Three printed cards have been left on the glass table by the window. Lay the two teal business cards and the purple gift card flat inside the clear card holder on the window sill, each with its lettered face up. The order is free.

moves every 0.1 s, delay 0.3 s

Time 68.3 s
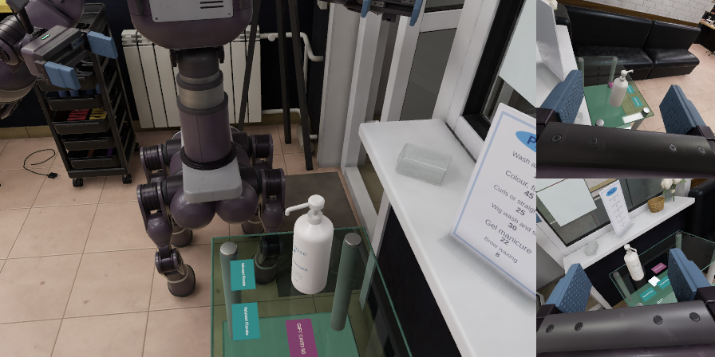C539 R427581425592507462461513409094e331630487 L565578481466506406406493534094e575606605

hold
R502502500499500500500
R506506499497501499485
R514516496493502497500
R522527494488503495477
R527538493486504495500
R528544492487505494483
R526549491490505493500
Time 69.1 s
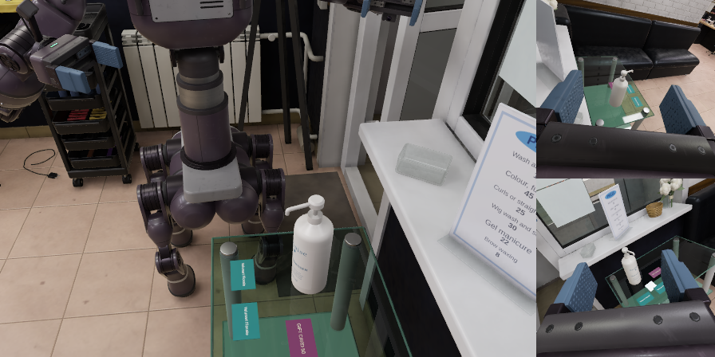C539 R431585424592502460460508409072e334633489 L565578481466506406406493534094e575606605

R523552490493505493483
R519554490497506492500
R517555491502506491488
R517555491506509490500
R518553490508512490500
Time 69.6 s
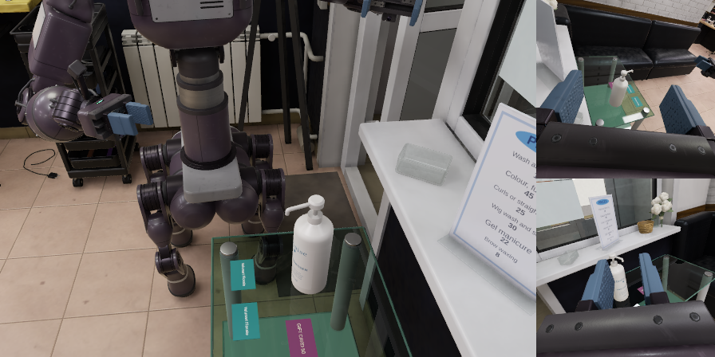C539 R444608419587483454453496412033e348647499 L565578481466506406406493534094e575605605

R519550490509514491500
R520547491510515493500
R522547491511516496500
R524548491512515500500
R526548492512513504500
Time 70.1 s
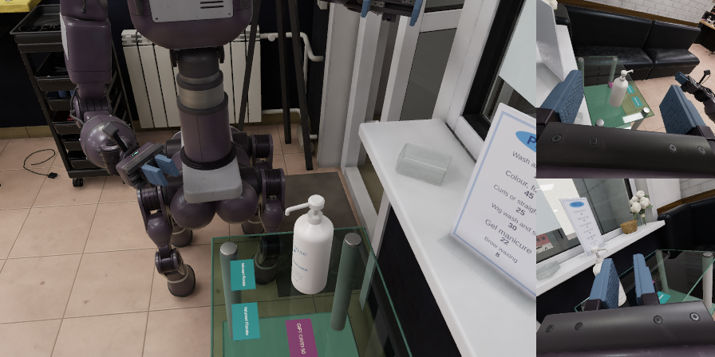C539 R453635414572475436438516423022e374659517 L565578481466506406406493534094e575605605

R526546492511510508500
R525544492510506511500e463496451
R521542492509502515500e450490433
R518541494510499517500
R516535496510497518500
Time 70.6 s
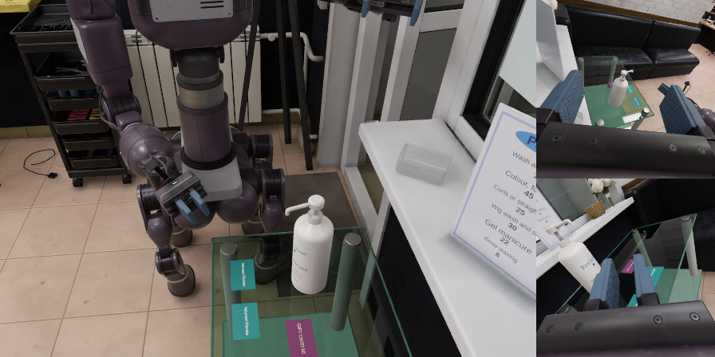C539 R466658409556492418421525444022e394661521 L565578481466506406406493534094e575606605

R514530497511496518500
R512525496512496517500
R510521497512496516500
R510517499513496515500
R507515500514496515500
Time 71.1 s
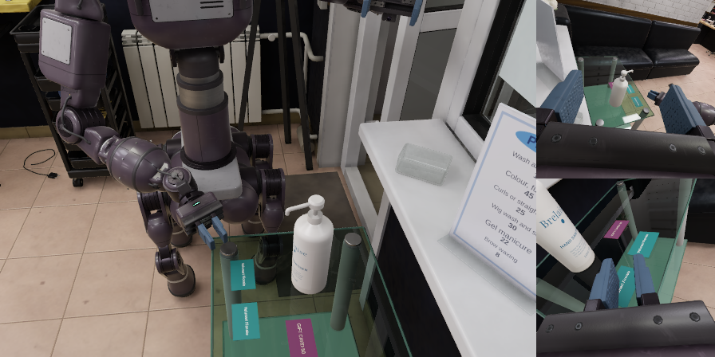C539 R476678407557526422418510444022e375651485 L565578481466506406406493534094e575606605

R506513500515497515500
R504510500516499514500
R504507501516500513500
R502505502515500513500
R502504502514501512500
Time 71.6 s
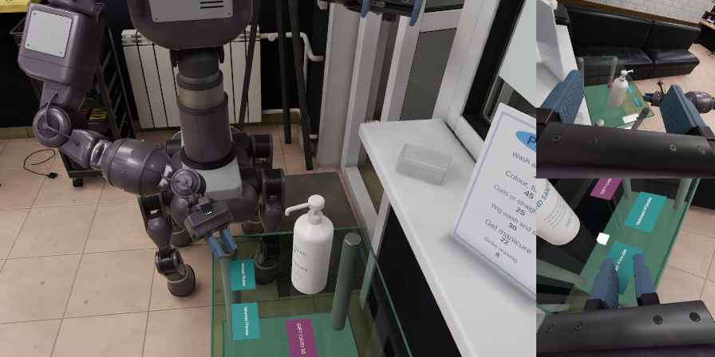C539 R480685407551555434420503441022e376641467 L565578481466506406406493534094e575606605

R501503502513501510500
R501502502509501507500
R499500501505501504500
hold
R500499499
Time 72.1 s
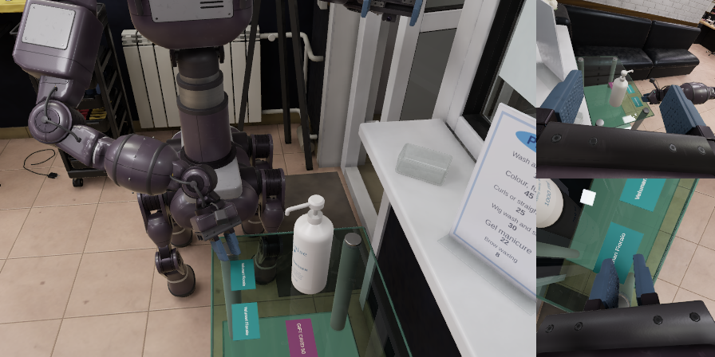C539 R481688408536579450419501442022e382632455 L565578481466506406406493534094e575606605

hold
hold
R503503497
R507506494
R513510489
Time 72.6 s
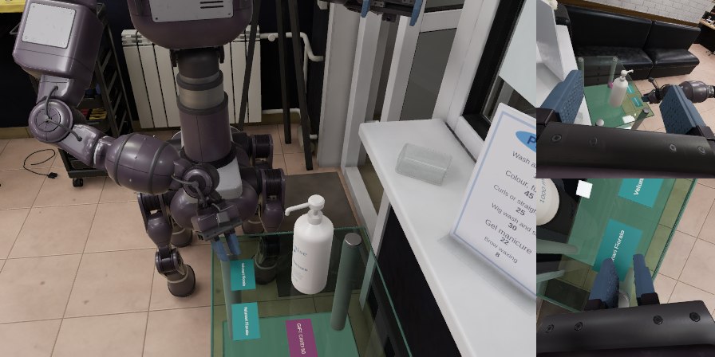C539 R481688408534581452418500442022e383630453 L565578481466506406406493534094e575606605

R518513485
R518515484
R515515487
R509513492
R504511497
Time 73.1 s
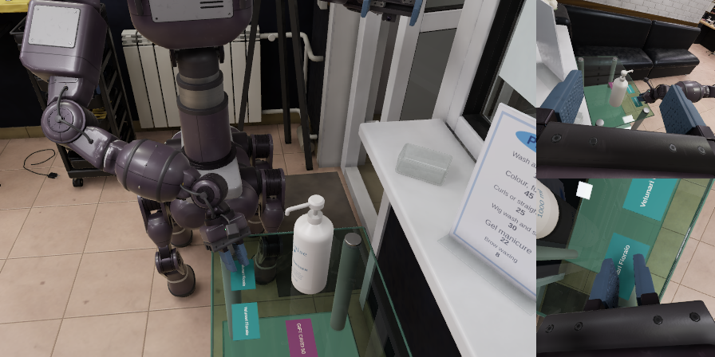C539 R487693403534581452418500442022e390630453 L565578481466506406406493534094e575606605

R501508499
R500506500
R502507501
R506507502
R512507506
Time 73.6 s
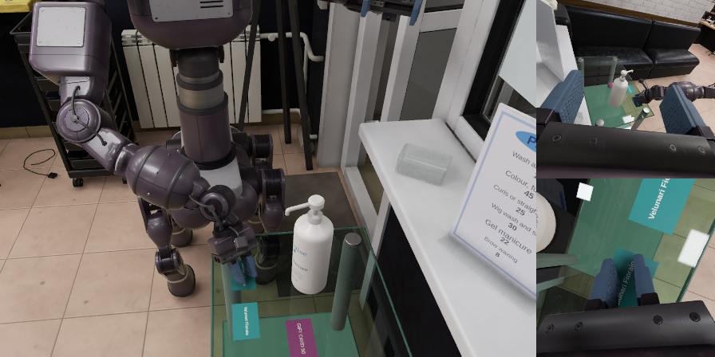C539 R490697400535580452418500442021e398630453 L565578481466506406406493534094e575605605

R516507511
R518507519
R516507527
R510507534e502514515
R504508537501500501500e495516516
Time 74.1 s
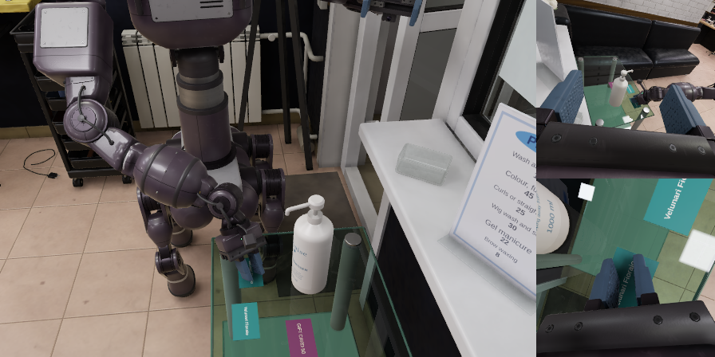C539 R495697402535580452418501442021e402630454 L565578481466506406406493534094e575606605

R499508537
R497508536
R496508532
R496508527
R497508519
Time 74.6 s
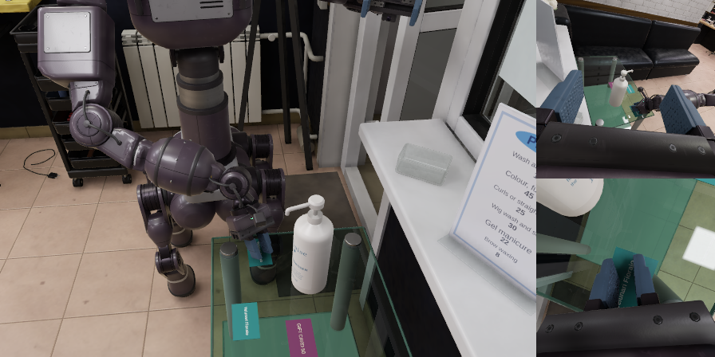C539 R499697420535580452418501442021e400637460 L565578481466506406406493534094e575606605

R498508513
hold
hold
hold
R498502503 L500506497500500502500
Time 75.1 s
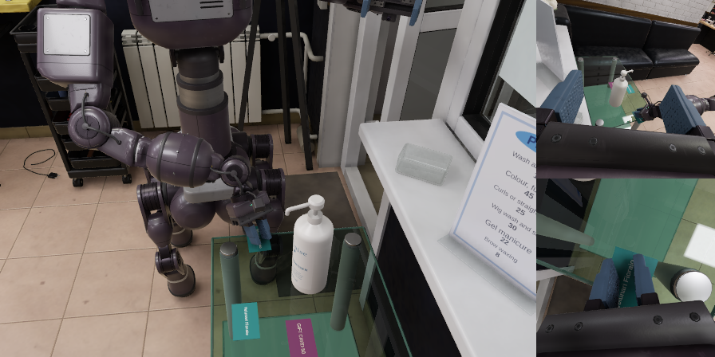C539 R498697428535580452418501442021e398639463 L565578481466506406406493534094e575606605

R498497503 L498514495501500505485
R499492499500500501500 L494527491502500510500
R498488494499499500500 L490537487503499514470
R494487483498499499500 L486546484504498517500
R489486471497499498500 L483551483505498518460
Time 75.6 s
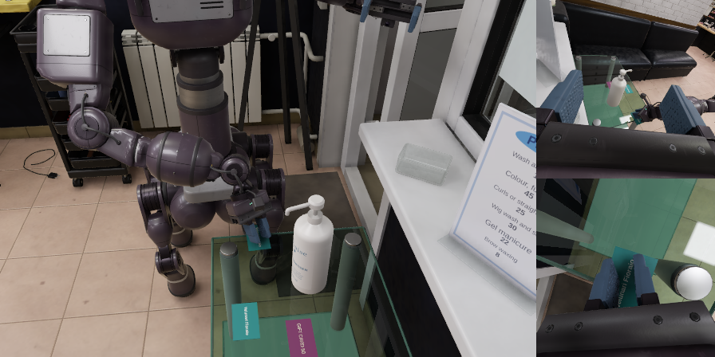C539 R498695429534581452418501442022e398639462 L564584479465505406407486534094e574608605

R486485460496498497500 L480552483505498519466
R484485455496497497500 L477551484506497519471
R483487451496498497500 L475551484506497519500
R483488451496498497500e488485486 L474550485507497518500
R484490451496498496500 L473550485507497518500
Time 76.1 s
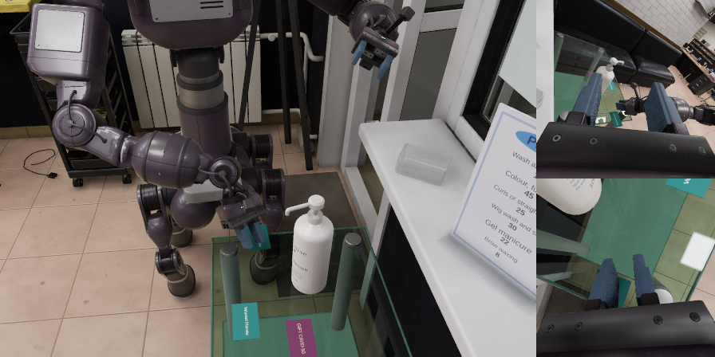C539 R492688413539577449420500440022e391633455 L554609470468502405416454528039e570617601

R485491450496497496500 L472549486507497518500
R488496454496498497500 L471549486507496519500
R492500459496498498500 L471548486508496518500
R498505473498499498500 L471547487509496517500
R502507485499499498500 L470546487509495517500
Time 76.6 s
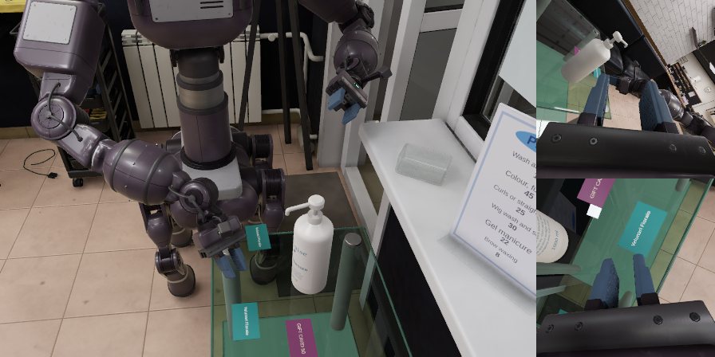C539 R485684390545571446423500437022e388626449 L541631463472503404432429518039e572622594

R502506495 L469544488510494516500
L470542488511493514500
L472539488512491513500
L472537489513490512500
L472535490513489511500
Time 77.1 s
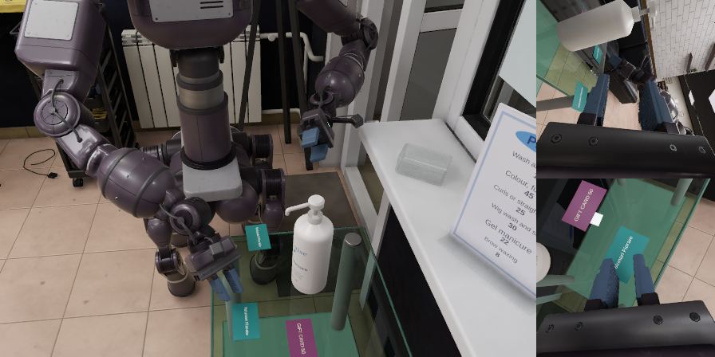C539 R484686380548568444424501435022e392623446 L526655456479511403456410500039e573630579

L473534490513489510500
L473534491513488510500
L473534491512488510500
L472534492512487509500
L472534492512487509500
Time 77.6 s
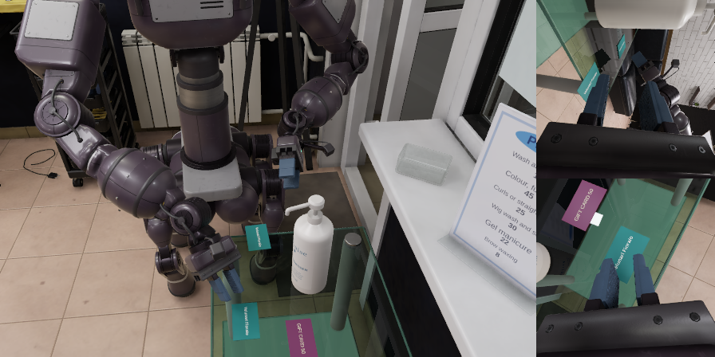C539 R484686380547568444424500435022e392623446 L511673450493529405478406473039e565642566

L472533493511487508500
L475531495509488507500e461516487
L481522497507491505500
L489513498504494503500
L495506500
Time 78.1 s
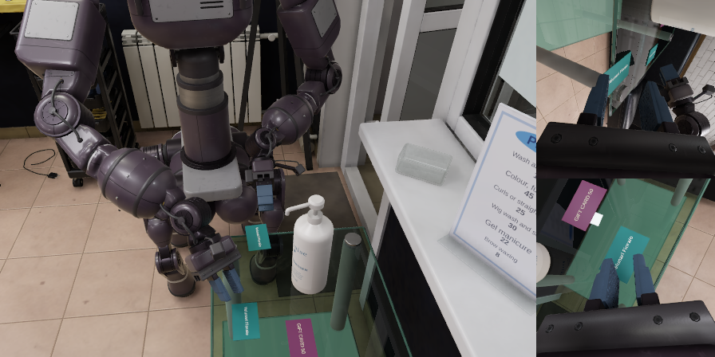C539 R484686380547568444424500435022e392623446 L497691446508548413501413452039e545654558

L498503501
L500501500500500500500
L500500500
hold
L500500499498500500500
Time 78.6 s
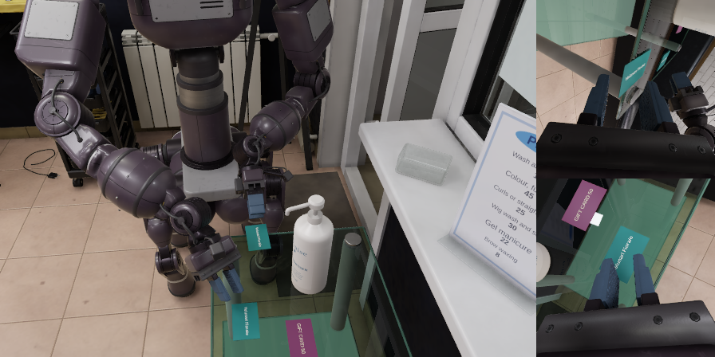C539 R484686380547568444424500435022e392623446 L493696446513553416508415448039e536657556

L500501498495500499500
L499502496490500498500
L498502495486500498500
L497502494483500497500
L497502494483500497500
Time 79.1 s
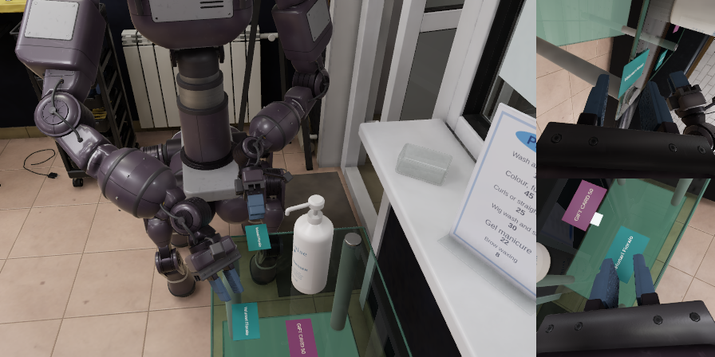C539 R484686380547568444424500435022e392623446 L493696445513549414507413452039e535657556

L497502492485500497500
L499501489489501498500
L500501487494501499500
L502501486
L502500489499500500500
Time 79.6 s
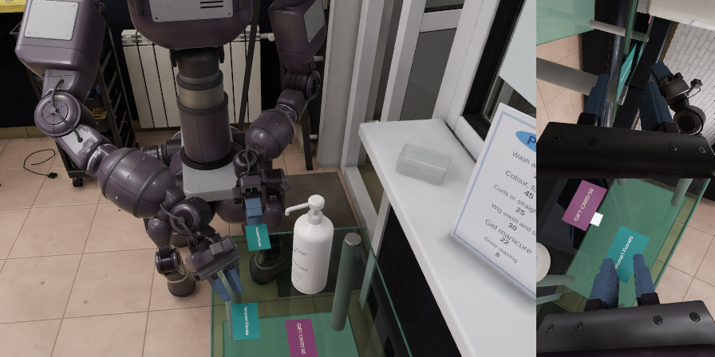C539 R484686380547568444424500435022e392623446 L491697441515523404503403477039e528659557

L501500493
L501500497
hold
L500500500
L500500500500500500461
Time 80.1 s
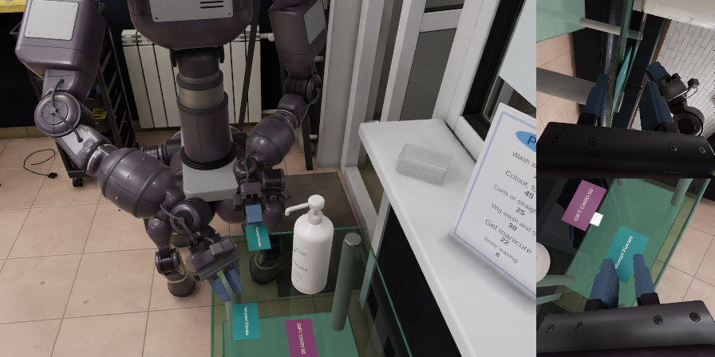C539 R484686380547568444424500435022e392623446 L492697436514519403503402481039e528659551

hold
L500500500
hold
hold
hold
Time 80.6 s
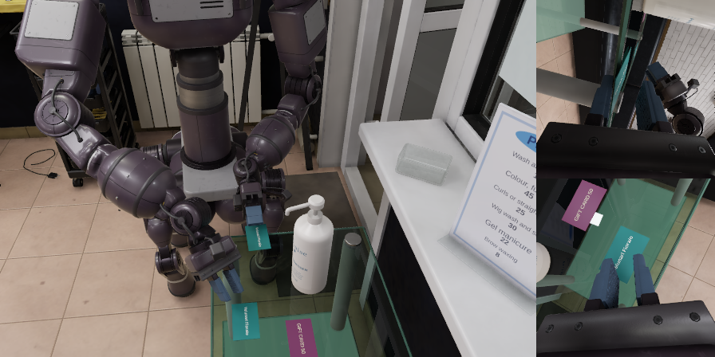C539 R484686380547568444424500435022e392623446 L492697436514519403503402481023e528659551

hold
hold
R503502497 L501494500501499500500
R506506493 L504486501502497500500
R512511487 L512474501504494500500
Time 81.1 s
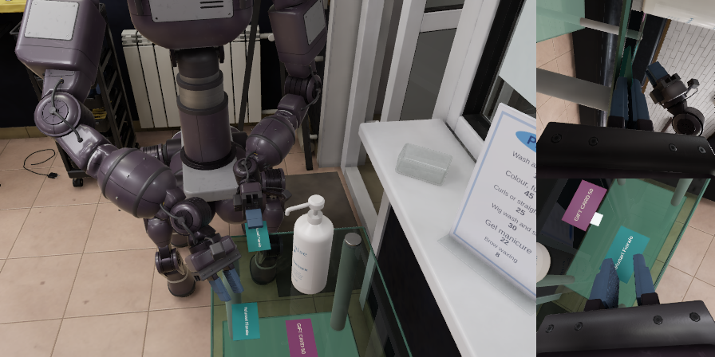C539 R484686380547568444424500435022e392623446 L492697436514519403503402481002e528659551

R515516483 L522464500505492500500
R516516482 L530456500506491500500
R513516484 L535454500506490500500e512498505
R508514490 L537454501506489500500e514497500
R504512495 L538454500507489500500e514498495
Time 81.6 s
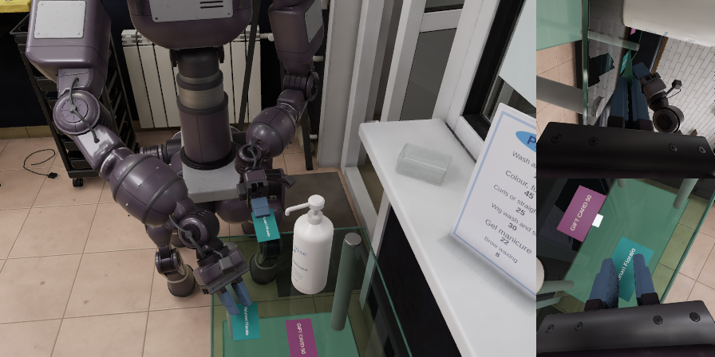C539 R490691374548568445424501435022e402622446 L498685436522525406505403475002e527659556

R500508498 L539455501507489500500e513498493
R500505500 L540457502507489500500e513498490
R501502503 L542457502506489500500
R502502508 L543458502507489500500
R502503515 L544460503507489500500
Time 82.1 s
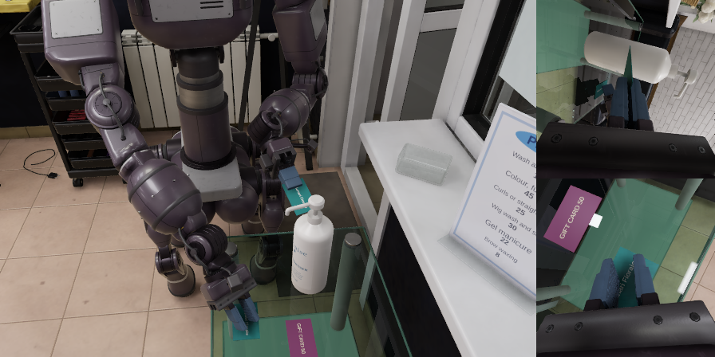C539 R492697371548568445424500435022e418620448 L518662437539536415511407465002e534658555

R503503522 L545461503507489500500
R504503529 L547463505507489500500
R505504534500500501500 L549465505507489500500
R505504536e480522515 L551468506506489500500
R505503538e482521517 L553472508506489500500
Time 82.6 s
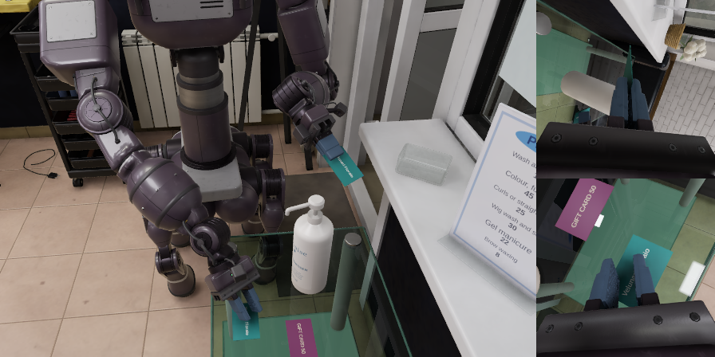C539 R494697378548568444424501435022e412623449 L540641438554546429518412456002e541656547

R505502538 L554478510507489500500
R504502539 L555484512507489500500
R504502539 L553495514507490500500
R503502538 L548503514506491500500
R502503538 L534508512504494500500
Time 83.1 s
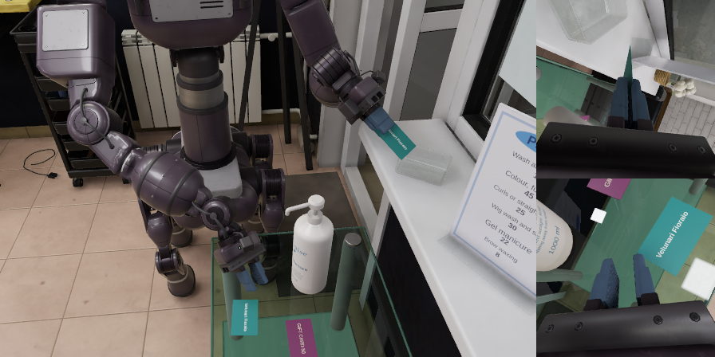C539 R497697396547568444424500435022e402633456 L567626442565554447527418450002e552652538

R501503538 L521507508502496499500
R499503538 L509505504
R499503537500500501500e491515519 L503502501501499500500
R498503532e493513518
R498503527
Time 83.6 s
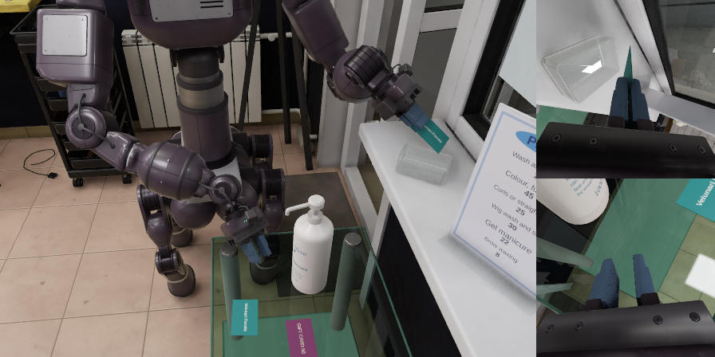C539 R498697416548568444424501435022e396640464 L586628448571557459533421448002e559648540

R498503518
R499503512
hold
hold
hold
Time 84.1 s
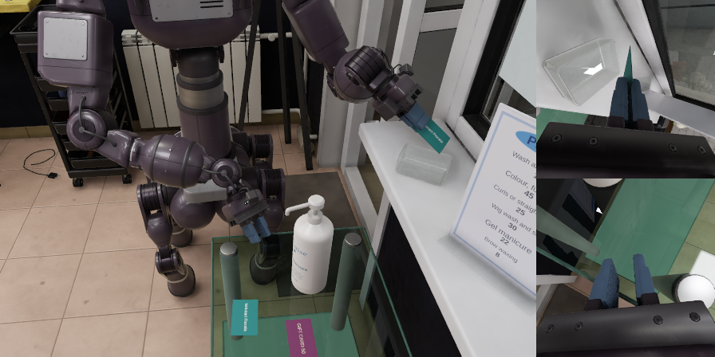C539 R498696430548568444424501435022e393646472 L586628448571558460533422447002e559648540

L500505499
L500510499
L499516498499501500500
L499520496
L499520495498500501500
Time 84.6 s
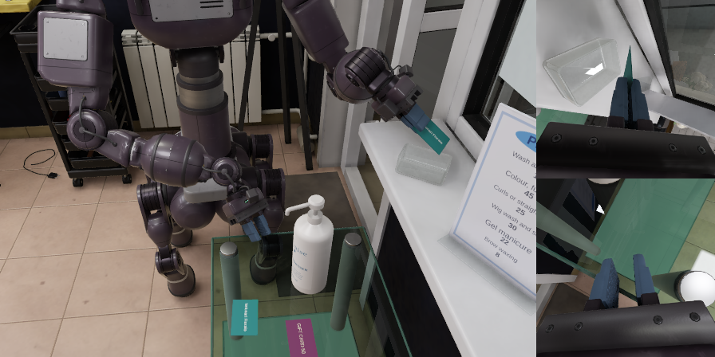C539 R498696430548568444424501435022e392646472 L586630448571558460533422447002e559648541

R498503499 L499517494497498502500
L500515496494495504500
L502516497491492505500
L504517498489491506500
L504516499489491506500
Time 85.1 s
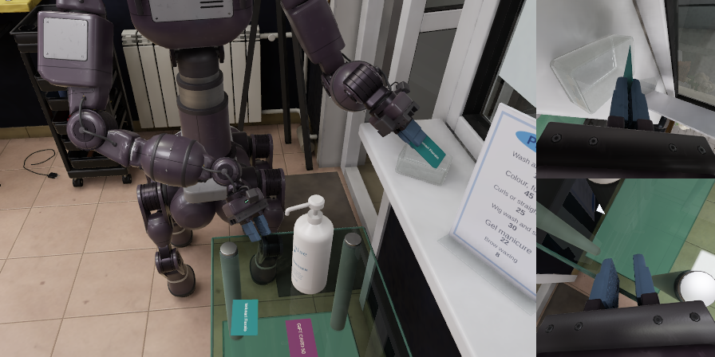C539 R498696430548568444424501435022e392646472 L586639445571557458536421451002e556650543

L503512499492494504500
L502508499495496502500
hold
hold
L500500500
